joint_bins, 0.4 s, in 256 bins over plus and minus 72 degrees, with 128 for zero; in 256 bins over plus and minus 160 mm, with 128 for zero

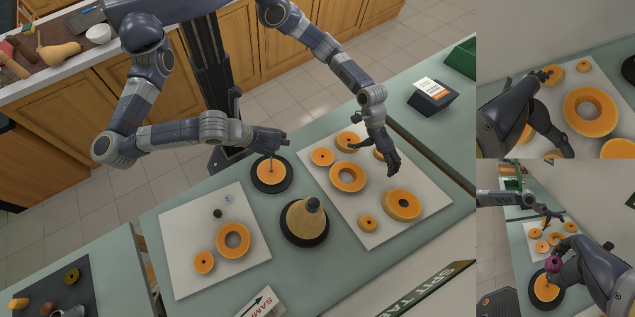R joints 42 77 -80 103 96 -60 18, 419 -1 275, -34 31 -89, 68 74 0, 36, tips 15 21 124, 24 71 125, 6 73 125, -10 42 56, -22 42 51. L joints 67 47 -78 79 51 -46 21, 582 305 81, 12 -32 -94, -98 -17 -6, 96, tips 15 36 106, 21 -130 107, 4 -130 108, -13 -131 104, -31 -124 85. Torso joints 635. Base. Camera 757 -198 866, -48 11 -87, 45 88 -14

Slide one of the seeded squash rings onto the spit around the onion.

130 127 127 130 127 128 128 56 128 128 128 128 128 128 128 128 128 128 128 128 128 128 128 128 128 128 128 128 128 128 255 128 128 128 128 128 128 128 128 128 128 128 128 128 128 128 128 128 128 128
